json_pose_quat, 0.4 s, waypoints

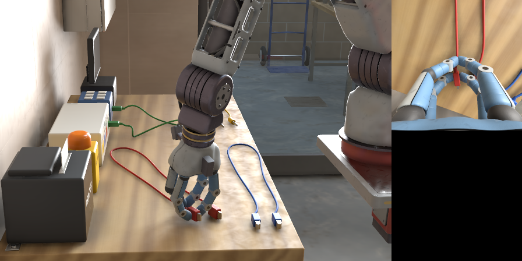R 728 147 24, 8 -19 -98, -92 -40 0, 0, tips 19 -2 146, 18 7 148, -18 10 146, -18 -11 146. Base. Camera 846 1181 536, -12 -94 -32, -99 12 1
{"arm": {"position": [0.728, 0.147, 0.024], "rotation": [0.058, 0.831, -0.546, 0.085], "gripper": 0.000, "thumb": [0.019, -0.002, 0.146], "index": [0.018, 0.007, 0.148], "middle": [-0.018, 0.010, 0.146], "ring": [-0.018, -0.011, 0.146]}, "base": [0.000, 0.000, 0.000]}

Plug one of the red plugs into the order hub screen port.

{"arm": {"position": [0.735, 0.141, 0.051], "rotation": [0.069, 0.745, -0.659, 0.076], "thumb": [0.018, 0.033, 0.118], "index": [0.018, -0.044, 0.100], "middle": [-0.018, -0.038, 0.105], "ring": [-0.018, 0.037, 0.105]}}
